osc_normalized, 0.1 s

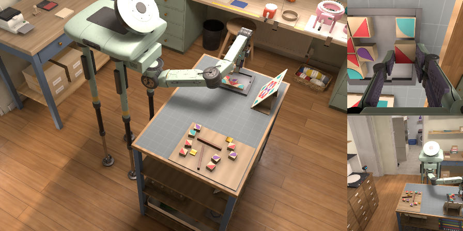R 597 429 77, 0 0 -100, -11 99 0, 35. Base. Camera 1055 -1203 1455, -32 57 -75, 86 51 2

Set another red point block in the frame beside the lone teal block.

[-0.001, 0.002, -0.045, 0.000, 0.000, 0.000, 0.49, 0.000, 0.000, 0.000]
